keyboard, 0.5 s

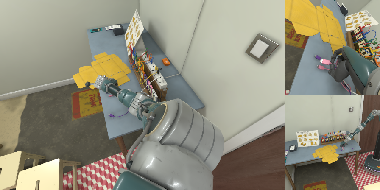R -222 740 609, 10 99 0, 4 0 100, 0, tips 18 38 106, 22 52 108, 7 44 63, -10 42 57, -22 41 51. Base. Head -65 52. Camera 1589, 0 79 61, 100 0 0

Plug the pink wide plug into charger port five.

> d12 r15 w6 l1 thumb 1 7 -4 index 2 -6 -4
